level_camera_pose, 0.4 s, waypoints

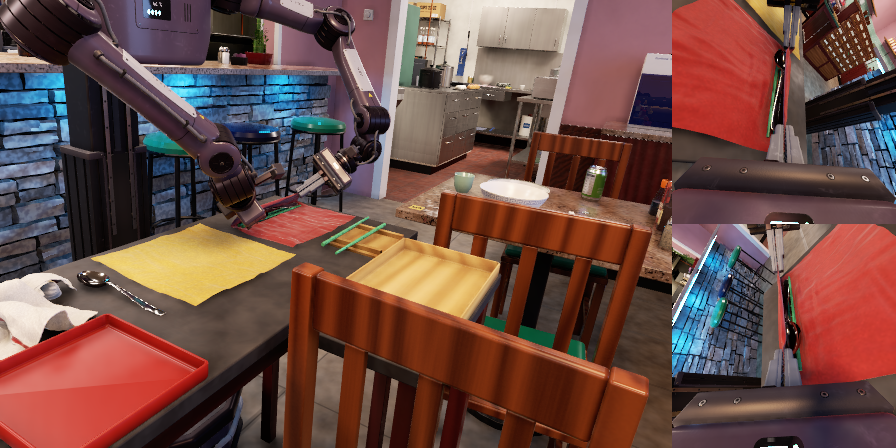R -170 339 1018, -1 52 86, 65 66 -39, 2. L -61 338 1200, -76 52 -39, -65 -65 39, 2. Base. Camera 379, 3 33 94, 100 -8 0
R457585505499552586565566461002 L485584550424552461435435539002 B500500500

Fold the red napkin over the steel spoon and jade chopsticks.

R462585502492552585562569463000 L489585548421553468438431538000
